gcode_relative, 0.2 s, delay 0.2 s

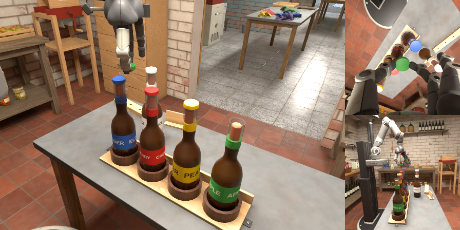R 431 -189 385, 2 1 -100, 78 63 2, 32, tips 0 -28 175, 30 96 176, 0 27 177, -30 96 175. Camera -15 -685 612, 68 51 -52, 61 -79 3

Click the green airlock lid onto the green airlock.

G91 G1 X2.7 Y-48.6 Z-1.0 A0.0 B0.0 C0.0 S17.1
